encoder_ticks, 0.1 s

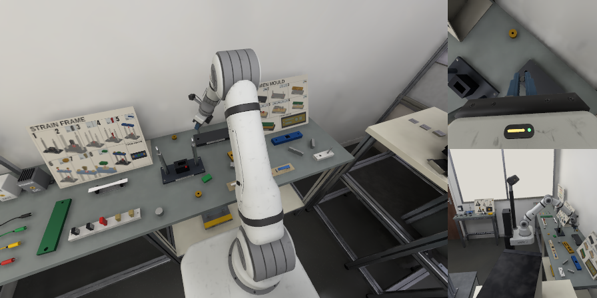R joints 5 40 93 37 36 100, 705 21 130, 29 33 -90, 73 -68 -1, 11. Torso joints 554. Base. Camera -2 124 734, 63 -22 -75, -33 -94 0
2107,2503,3109,2464,2460,3187,11,554,0,0,2048

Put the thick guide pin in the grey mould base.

2100,2529,3106,2492,2440,3159,0,554,0,0,2048
